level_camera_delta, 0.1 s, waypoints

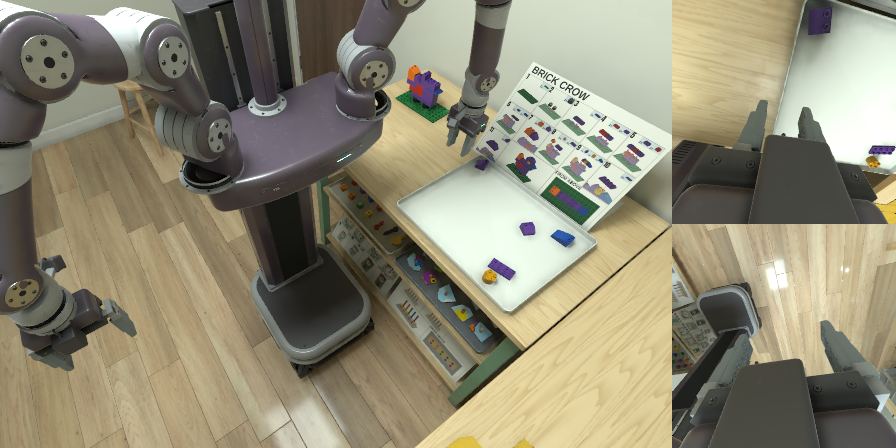R -418 630 221, 0 100 0, -83 0 -55, 94. L 342 741 832, -1 100 1, 59 1 -81, 44. Base. Camera 866, -1 80 60, 100 2 0

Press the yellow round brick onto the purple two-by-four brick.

R500499501500500500500 L504505468499495499500 B500500499
